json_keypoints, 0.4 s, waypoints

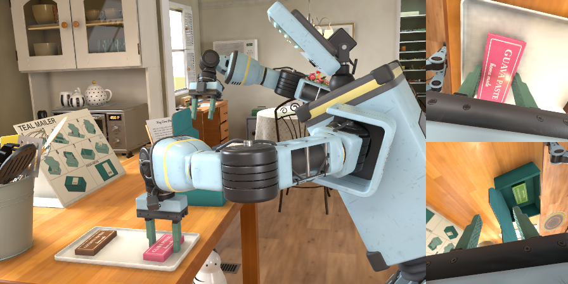R 629 -152 1147, -1 40 -91, -100 -2 0, 56. L 441 434 926, 0 0 -100, 99 12 0, 52. Base. Camera -120 1285 1365, 44 -88 -19, -90 -43 -5
{"right": {"points": [630.3, -201.0, 1257.1, 666.5, -151.6, 1147.2, 590.8, -153.4, 1147.5]}, "left": {"points": [441.3, 433.2, 1046.0, 477.1, 437.8, 926.0, 405.8, 429.2, 925.9]}, "base": [0.0, 0.0, 0.000]}

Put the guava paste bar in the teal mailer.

{"right": {"points": [631.2, -200.2, 1256.9, 667.4, -150.9, 1146.9, 591.7, -152.7, 1147.3]}, "left": {"points": [440.7, 433.9, 1055.1, 469.5, 437.8, 935.1, 412.1, 430.8, 935.0]}}
